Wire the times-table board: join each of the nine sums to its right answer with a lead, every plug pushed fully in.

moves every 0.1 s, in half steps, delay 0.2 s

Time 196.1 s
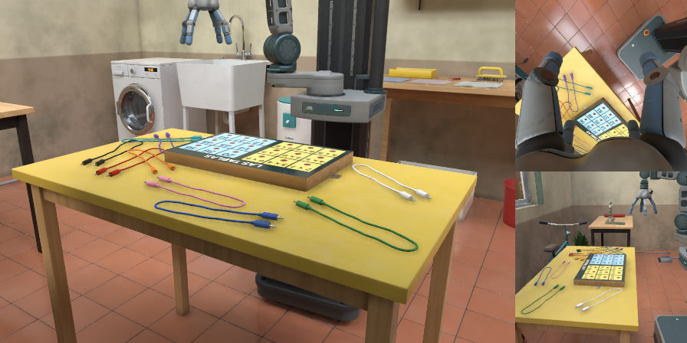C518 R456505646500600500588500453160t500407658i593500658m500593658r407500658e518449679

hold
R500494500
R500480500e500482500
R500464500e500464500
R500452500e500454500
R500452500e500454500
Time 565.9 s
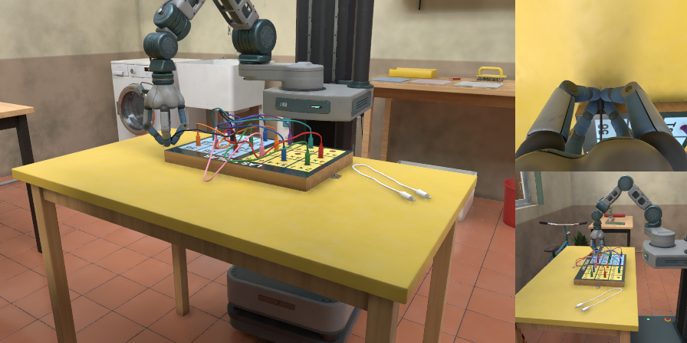C518 R435572562500600500599500515011t500486654i512500654m500516656r483500656e468455600

Ri491501496m499485492
R500496500m499485492
R500490500502500498500m498484492r517501491
R502472502502502498500i491501495m498484492r517501491
R502450506500506500500i491501495m498484492r517501491
R507426512500520504500i491501495m498484491r517501491
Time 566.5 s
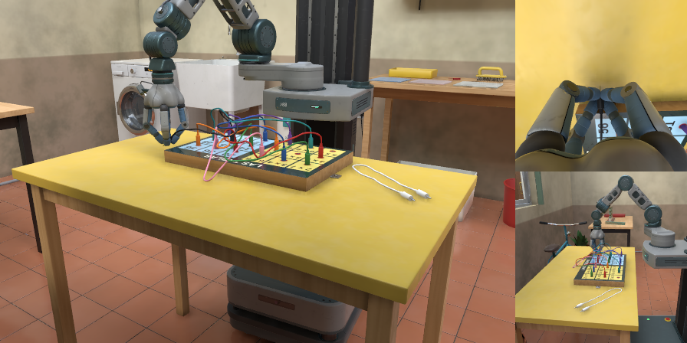C518 R435571562500600500599500515011t500486654i512500655m500516656r483500656e468455601

R511408515502534506500i491501495m498484491r517501491e545462547
R519398519504546506500i491501495m498484491r517501491
R528396522504556506500i491501495m498484491r517501490
R549406519503564508500i492501495m497484491r517501490
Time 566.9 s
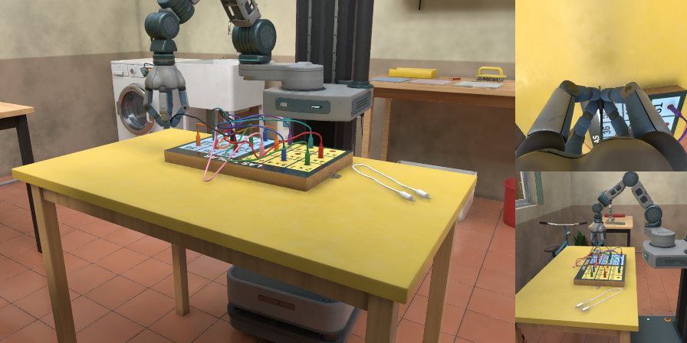C518 R436557564498600501600502501011t500486654i512500655m500516656r483500656e474448608

R573420511503568510500i492501495m497484491r517501490
R597440505503572510500t499503499i492501496m497484491r517501491
R612462500501576512500i492501496m497484491r517501491
R620482496501580514500t499503499i492501496m497484491r518501491
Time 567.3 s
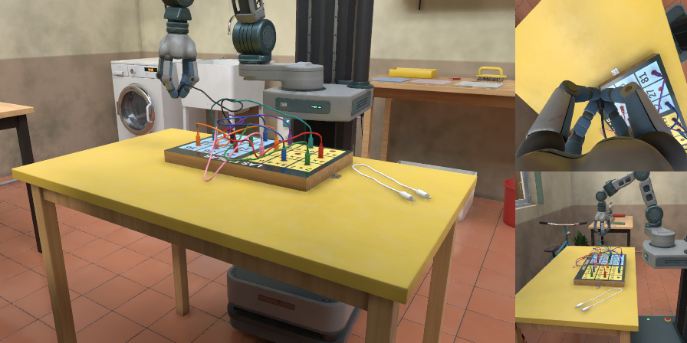C518 R446537568493600504590508458011t500486654i512500655m500516656r483500656e487440619

R622492492499582516500t499503499i492501496m497484491r518501491
R621500486495584516500t499503499i492501496m497484491r518501490
R621504484493586518500t499503499i492501496m497484491r518501490
R623508482493586518500i492502496m497484491r518501490
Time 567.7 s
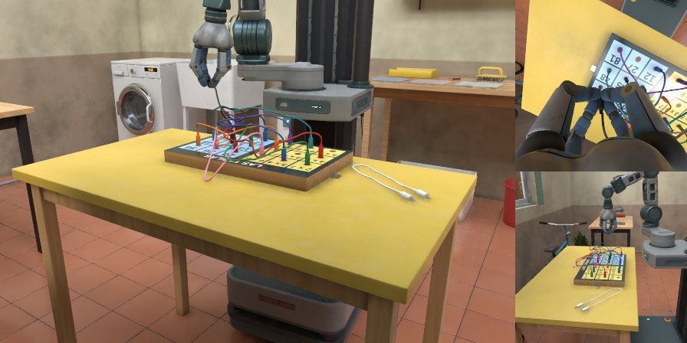C518 R470531568485599509551515416011t500486654i512500655m500516656r483500657e496437625

R621512478491584519500i492502496m497484491r518502490e522506444
R619516474489582521500t499503498i493502496m496484490r518502489
R617518476488582523500t499503498i493502496m496484490r518502489
R614520470486578523500t499503498i493502496m496484491r518502489
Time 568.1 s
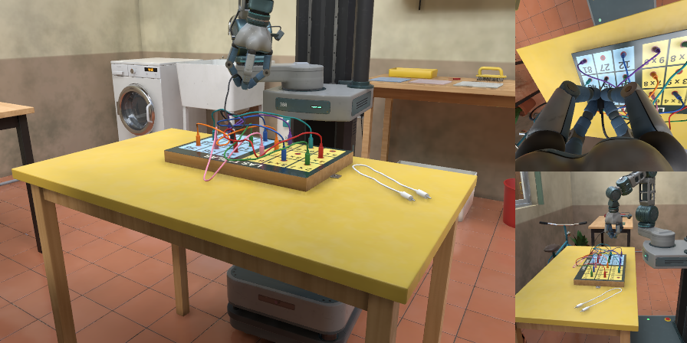C518 R495533564478597514491513401011t500486655i512500655m500516656r483500657e498437617

R612520466485574521500t499503499i493502496m496484491r518502490e553518418
R612520464483570521500t499503499i493502497m496484492r518502490e558520414
R607518457483566521500t499503499i493502497m496484492r518502490
R603514447485560521500t499503499i493502497m496484492r518502490
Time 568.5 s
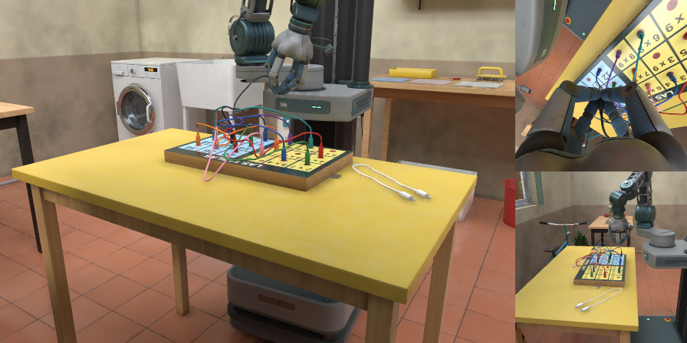C518 R518536559471594519438497422011t500486654i512500655m500516656r483500656e508441601

R594516441485554519500t499503499i493502497m496484491r518502490
R578536439485548517500t499503499i493502497m496484491r518502490
R562558444487540515500t499503498i493502496m496484490r518502489
R539580461493522509500t499503498i493502496m496484490r518502489
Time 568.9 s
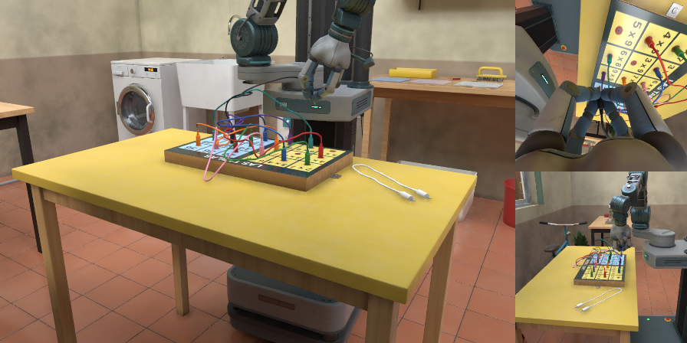C518 R540539548466591523412478458011t500486655i512500655m500516656r483500656e524448583

R522592476t499503499i494502496m496484491r518502490
R509582491498500498500t499502499i494502497m496484491r518502490
R504562496t499502499i494502497m496484491r518502490
R500538498t499503499i494502497m496484492r518502490
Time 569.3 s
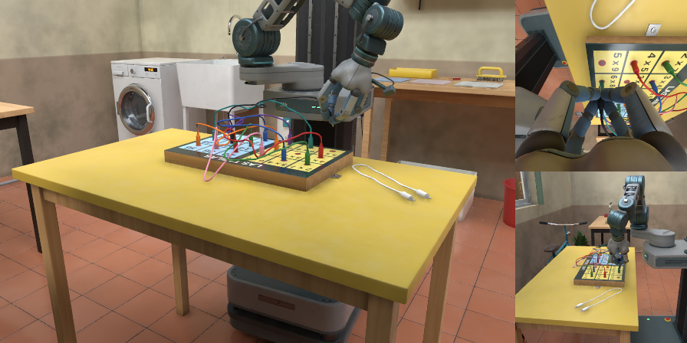C518 R550554540463589525408469476011t500486654i512500655m500516656r483500656e535460571

R498518500t499503499i494502497m495484491r518502490
Rt499503499i494502497m495484491r518502490
R500502500t499502499i494502497m495484491r518502490
Rt499502499i494502497m495484491r518502490
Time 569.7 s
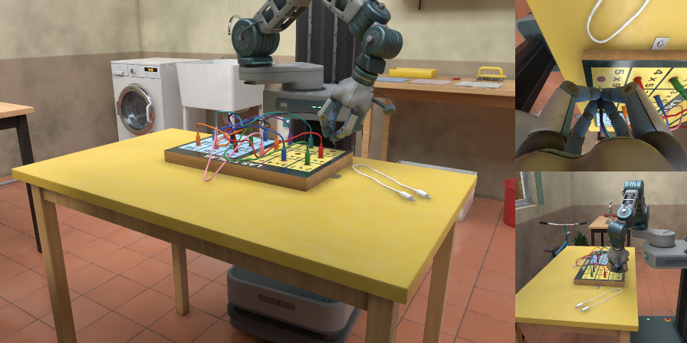C518 R550564539464590525408469476011t500486655i512500655m500516656r483500656e537465569

Rt499502499i494502497m495484491r519502490
Rt499502499i495502497m495484491r519502490
Rt499502499i495502498m495484491r519502490
Rt499502499i495502497m495484491r519502489
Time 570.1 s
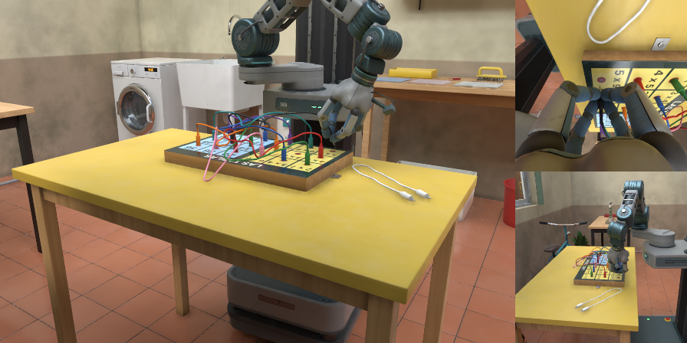C518 R550564539464590524408469476011t500486655i512500655m500516656r483500656e537465569

Rt499502499i495502497m495484491r519502489
Rt499502499i495502497m495484491r519502489
Rt499502499i495502498m495484491r519502489
R500502500t499502499i495502498m495484491r519502489
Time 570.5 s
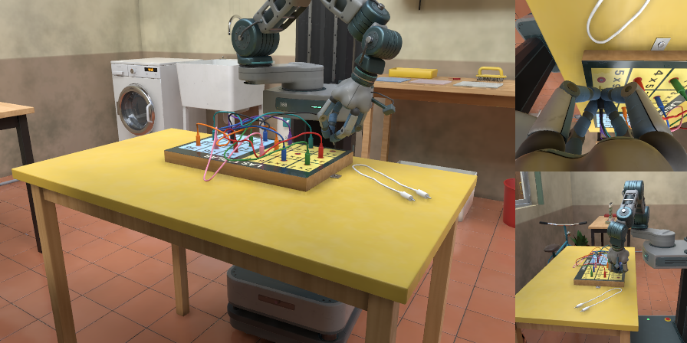C518 R550564539464590524408469476011t500486655i512500655m500516656r483500656e536465569

R500510496t499502499i495503498m495484491r519502489e502510498
R500516494t499502499i495503498m495484491r519502489e504516496
R498516498t499502499i495503498m495484491r519502489
R496512502t499502499i495503498m495484491r519502489
R494512504t499502499i495503497m494484491r519502489
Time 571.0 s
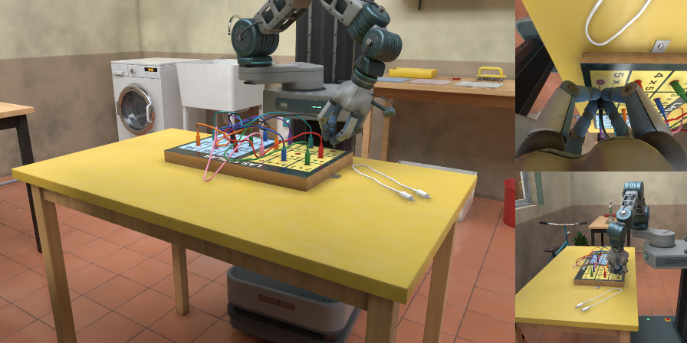C518 R550566538464590525408469476011t500486655i512500655m500516656r483500656e537466568

R494510504t499502499i495503497m494484491r519503489
R494508504t499502499i495503498m494484491r519503489
R496506502t499502499i496503498m494484491r519503489
R498506500t499502499i496503498m494484491r519503489
